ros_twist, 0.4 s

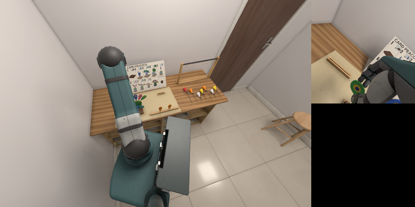R 329 -418 949, 5 -1 -100, 47 -88 3, 27, tips 15 25 124, 21 68 125, 4 67 125. Base. Head -78 54. Camera -45 102 1717, 12 -57 -81, -98 -21 0

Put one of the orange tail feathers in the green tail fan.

twist: {linear: {x: 0.013, y: 0.006, z: 0.041}, angular: {x: 0.00, y: 0.00, z: 0.03}}
gripper: {position: 0.029}
thumb: {thumb_x: 0.000, thumb_y: 0.000, thumb_z: 0.000}
index: {index_x: 0.000, index_y: -0.003, index_z: 0.000}
middle: {middle_x: 0.000, middle_y: 0.000, middle_z: 0.000}
cmd_vel: {linear: {x: 0.000, y: 0.000}, angular: {z: 0.000}}
head: {pan: 0.00, tilt: 0.00}
